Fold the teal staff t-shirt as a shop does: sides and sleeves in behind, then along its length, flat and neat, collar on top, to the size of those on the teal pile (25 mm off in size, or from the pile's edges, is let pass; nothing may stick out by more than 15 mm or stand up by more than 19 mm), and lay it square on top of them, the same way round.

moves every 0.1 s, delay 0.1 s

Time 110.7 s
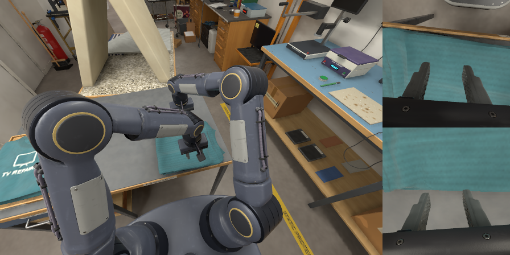C552 R489651378507600502404507474044e533557325 L502651325507600502404507474045e455544283 E485552

R464497491500500500503 L464497491500500500503
R464499490 L464499491
R464501490 L464501491
R463502490500500500504 L463502490
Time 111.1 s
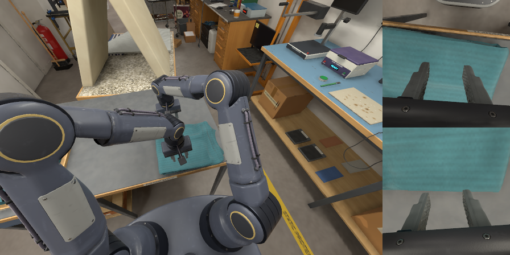C552 R474650374507600502404507474045e523559324 L487650321507600502404507474048e444540278 E485552

R464503491 L464504491
R464505491 L464505491
R465507491e477517502 L465507491
R464508490 L464508490
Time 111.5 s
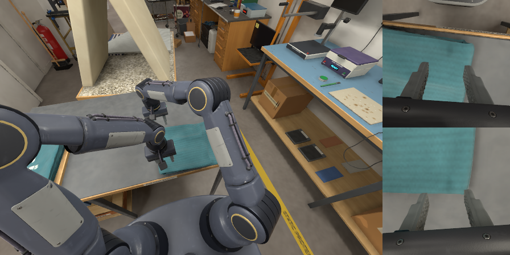C552 R458652371507600501404507474048e513564324 L471652318507600502404507474048e435538273 E485552

R466508491 L465508491500500501503
R469508491 L469508492
R474507493 L474507493
R479506494501500501503 L479505494500500500500
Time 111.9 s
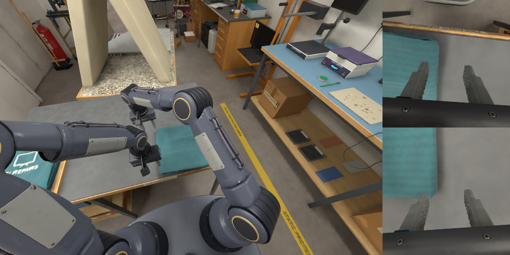C552 R444656367507600501404507474048e502572324 L457656314507600502404507474048e429538269 E485552

R484504495 L483504495
R489503496 L488503497
R495501498 L495501498
R499500499
